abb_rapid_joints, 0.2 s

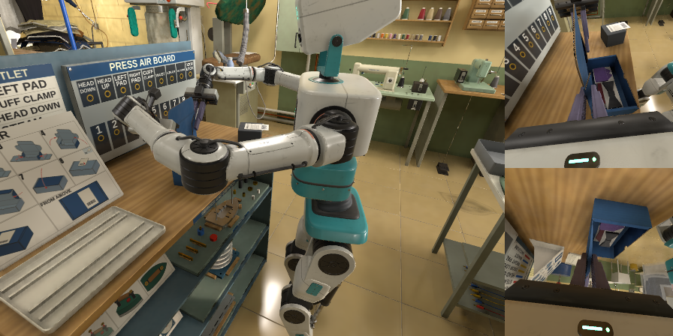R joints 93 46 -89 82 -46 66 -61, 535 -97 154, 1 76 -65, -100 2 1, 12. L joints 90 41 -83 79 -50 68 -60, 539 65 153, -3 -76 -65, -100 3 1, 12. Torso joints 394. Base. Camera 142 832 525, 14 -86 -49, -98 -18 3
T_ROB_R: MoveAbsJ [92.9,46.5,-88.5,82.0,-46.2,65.9,-61.2], vmax, fine, tool0;
T_ROB_R: g_MoveTo 12.3;
T_ROB_L: MoveAbsJ [89.6,41.0,-83.5,78.9,-49.6,67.8,-59.8], vmax, fine, tool0;
T_ROB_L: g_MoveTo 12.4;
Set_torso [394.0];
Set_base [0.0,0.0,0.0];

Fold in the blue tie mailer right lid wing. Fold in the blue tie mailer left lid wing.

T_ROB_R: MoveAbsJ [92.7,46.4,-88.5,81.9,-46.2,65.6,-61.3], vmax, fine, tool0;
T_ROB_R: g_MoveTo 12.0;
T_ROB_L: MoveAbsJ [89.5,40.7,-83.5,78.7,-49.6,67.6,-59.8], vmax, fine, tool0;
T_ROB_L: g_MoveTo 11.9;
Set_base [0.0,-0.1,0.0];
